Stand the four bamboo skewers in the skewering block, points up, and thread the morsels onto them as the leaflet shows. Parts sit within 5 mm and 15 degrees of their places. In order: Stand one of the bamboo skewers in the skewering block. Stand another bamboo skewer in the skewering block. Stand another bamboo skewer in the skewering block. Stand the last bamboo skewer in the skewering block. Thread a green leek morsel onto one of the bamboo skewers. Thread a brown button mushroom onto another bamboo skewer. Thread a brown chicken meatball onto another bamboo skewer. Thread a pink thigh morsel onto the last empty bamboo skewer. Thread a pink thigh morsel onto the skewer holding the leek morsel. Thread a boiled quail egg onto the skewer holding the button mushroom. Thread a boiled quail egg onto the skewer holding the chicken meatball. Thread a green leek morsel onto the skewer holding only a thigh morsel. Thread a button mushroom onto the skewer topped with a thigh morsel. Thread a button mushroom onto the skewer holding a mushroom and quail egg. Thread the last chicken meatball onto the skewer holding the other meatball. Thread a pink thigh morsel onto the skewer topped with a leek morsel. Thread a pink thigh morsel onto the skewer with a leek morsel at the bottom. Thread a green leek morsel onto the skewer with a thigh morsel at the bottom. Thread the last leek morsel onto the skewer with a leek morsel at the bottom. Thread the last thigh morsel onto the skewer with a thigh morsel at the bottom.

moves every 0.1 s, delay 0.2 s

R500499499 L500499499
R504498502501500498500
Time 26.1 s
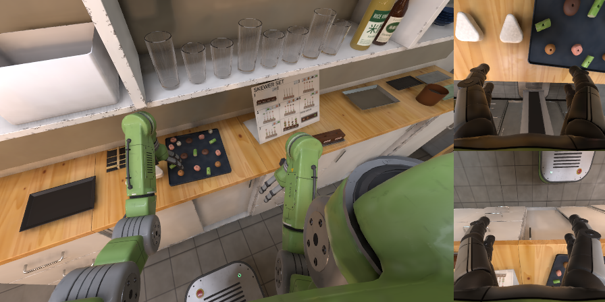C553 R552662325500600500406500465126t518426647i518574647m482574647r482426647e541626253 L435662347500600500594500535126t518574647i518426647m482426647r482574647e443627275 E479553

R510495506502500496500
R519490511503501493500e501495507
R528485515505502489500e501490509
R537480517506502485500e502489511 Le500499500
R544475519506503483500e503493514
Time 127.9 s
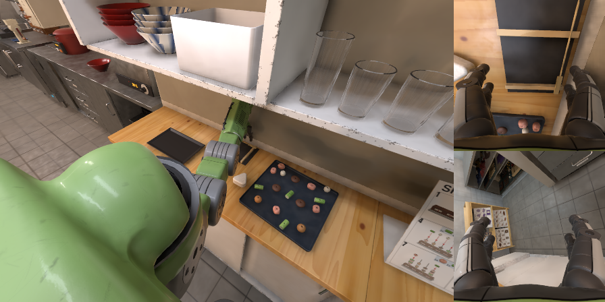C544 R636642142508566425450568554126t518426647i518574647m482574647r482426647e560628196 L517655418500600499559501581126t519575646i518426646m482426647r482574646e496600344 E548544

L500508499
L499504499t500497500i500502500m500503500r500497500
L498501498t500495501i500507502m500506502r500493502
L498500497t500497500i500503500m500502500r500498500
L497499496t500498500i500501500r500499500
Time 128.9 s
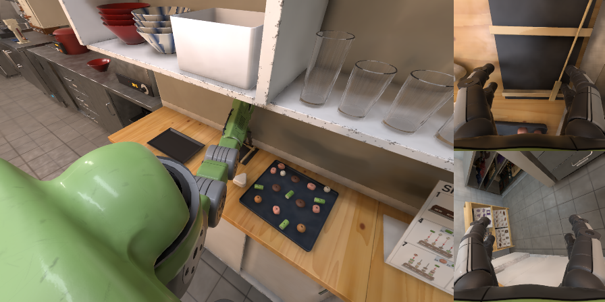C544 R636642142508566425450568554126t518426647i518574647m482574647r482426647e560628196 L517661417500600500559500581118t519568648i518434648m482432648r482567648e496603343 E548544

L496499494t500492500i500504500m500510500r500491500
L496499494t500494500i500506500m500505500r500495500
L496499494t500495500i500505500m500504500r500496500
L497499494t500494500i500507500m500506500r500494500
L497499494t500493500m500504500r500496500
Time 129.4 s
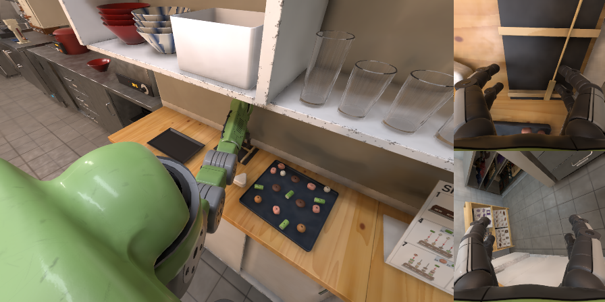C544 R636642142508566425450568554126t518426647i518574647m482574647r482426647e560628196 L515661415500600500559500581095t519555647i518444647m482444647r482555647e495606341 E548544

L497499495t500493500i500505500m500506500r500494500
L497499496t500494500i500505500
L497499497t500501500i500505500m500504500r500496500
Lt500501500i500505500m500505500r500496500
L499499498t499500500r500496500
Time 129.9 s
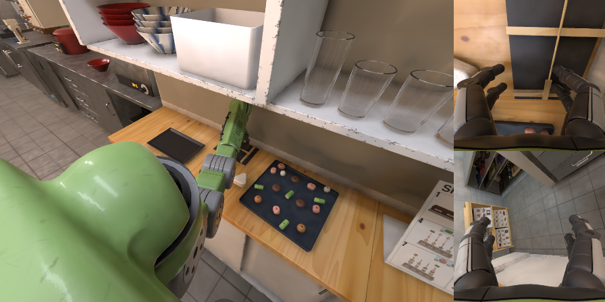C544 R636642142508566425450568554126t518426647i518574647m482574647r482426647e560628196 L514661413500600500559500581077t519545647i518452647m482451647r482549647e494609339 E548544

L500495499t500498500
L501491500t500499500i500504500m500503500r500497500
L501485501t500493500i500513499m500513499r500487499
L501483500t500496497i500503496m500503496r500497496
L500485499t500493492i500505489m500506489r500494489
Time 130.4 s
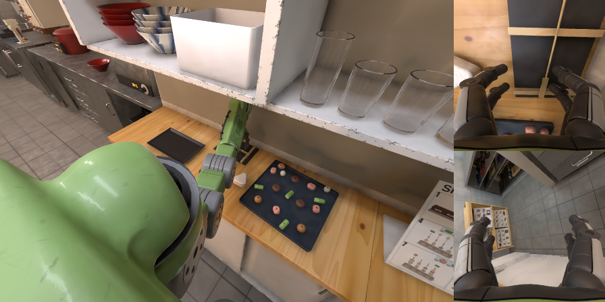C544 R636642142508566425450568554126t518426647i518574647m482574647r482426647e560628196 L514658413500600500559500581072t519546647i518457647m482456647r482544647e494608339 E548544

L499490499t500492487i500505485m500506485r500494485
L499493500t500489487i500508488m500508488r500492488
L499493501t500491492i500509494m500509494r500491494
L499492504500501500500i500510498m500510498r500490498
L498493507500503500500t500498499i500512500m500512500r500488500
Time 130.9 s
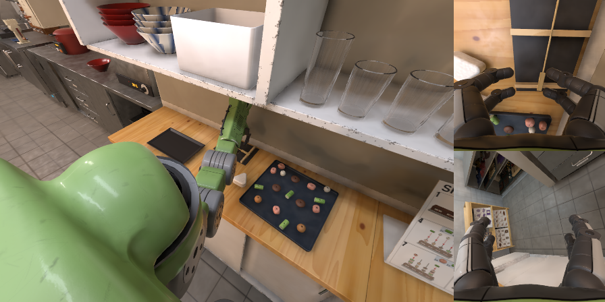C544 R636642143508566425450568554126t518426647i518574647m482574647r482426647e560628196 L514653413500600500559500581045t518531633i518470631m482470632r482530632e494605340 E548544

L498496510500504500500t500496500i500511500m500511500r500489500
L497498512500504500500t500495500i500505500m500505500r500495500
L497499513500504499500t500492500i500504500m500504500r500496500
L497499513501504499500t500491500
L497499512501504500500t500496500
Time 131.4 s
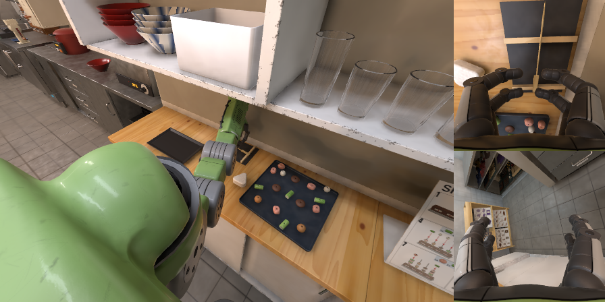C544 R636642142508566425450568554126t518426647i518574647m482574647r482426647e560628196 L513651418500600499564501577025t518524631i518483631m482483631r482517631e494599344 E548544

L498498510501503500500t500496500
L498498507501502500500t500500499i500503499m500503499r500497499
L498499504501502500500t500496497i500507496m500507496r500493496
L499499502t500499499i500501499m500501499r500499499
Lt500498501i500498501m500498501r500502501
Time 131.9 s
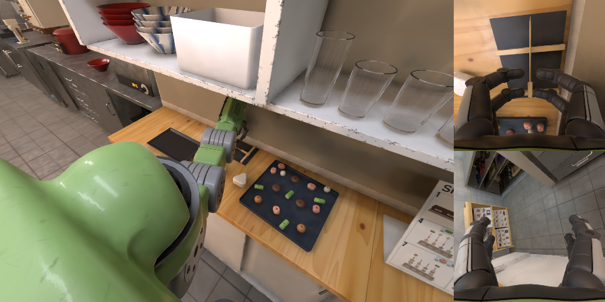C544 R636642142508566425450568554126t518426647i518574647m482574647r482426647e560628196 L512651424500600500568500573015t518517631i518486630m482486631r482514631e494591349 E548544

Lm500496502r500504502
hold
hold
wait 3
L503505495500499500500
L506512492499498499500
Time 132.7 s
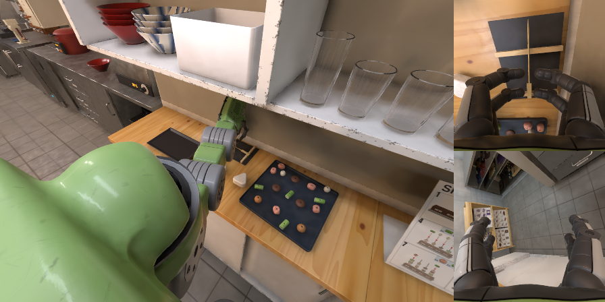C544 R636642142508566425450568554126t518426647i518574647m482574647r482426647e560628196 L512651425500600500568500573013t518515631i518485631m482485631r482515631e494590349 E548544

L508519490499498499500
L509521490499498499500
L507520492
L503515495500499500500
L501509497
